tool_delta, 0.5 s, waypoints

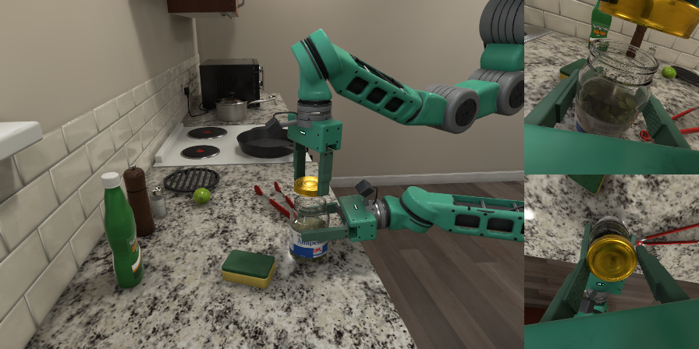R 94 292 622, 0 100 0, -48 0 88, 70. L 80 382 618, -99 12 -1, -1 0 100, 83. Base. Camera 459, -1 40 92, 100 2 0

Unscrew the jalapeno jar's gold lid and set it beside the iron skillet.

R456577502500500571485 L500500501500500500483
